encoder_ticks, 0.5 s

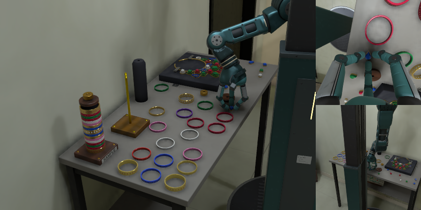R joints -110 13 60 27 -103 43, -69 262 19, 0 -1 -100, 40 92 0, 22, tips 0 -18 152, 17 10 153, -17 10 152. Torso joints 830. Base. Camera -1338 158 739, 83 25 -49, 26 -96 -5
792,2193,2736,2358,876,2540,22,0,-18,152,17,10,153,-17,10,152,830,0,0,2048

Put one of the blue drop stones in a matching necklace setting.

793,2197,2716,2358,893,2535,0,0,-12,152,11,6,151,-12,7,151,830,0,0,2048
